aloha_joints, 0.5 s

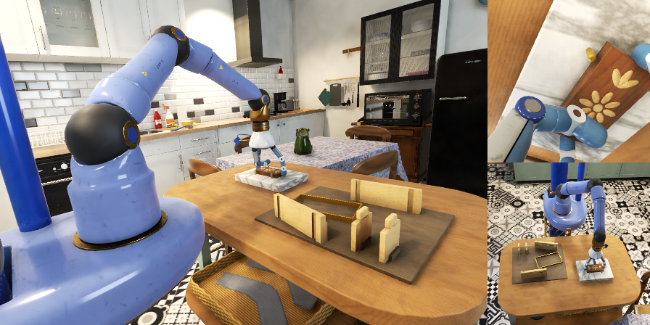R joints -39 51 -38 85 35 56 -8, 581 136 44, 1 0 -100, 100 0 1, 92, tips 0 23 106, 62 33 147, -60 33 148. Torso joints 547. Base. Camera -56 -489 299, 64 73 -23, 74 -67 -8
[-0.683, 0.889, -0.672, 1.477, 0.615, 0.982, -0.146, 0.65, 0.000, 0.023, 0.106, 0.062, 0.033, 0.147, -0.060, 0.033, 0.148, 0.547, 0.000, 0.000, 0.000]

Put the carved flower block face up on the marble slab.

[-0.684, 0.887, -0.673, 1.477, 0.612, 0.985, -0.144, 0.55, 0.000, 0.023, 0.107, 0.058, 0.032, 0.151, -0.056, 0.031, 0.151, 0.546, 0.000, 0.000, 0.000]
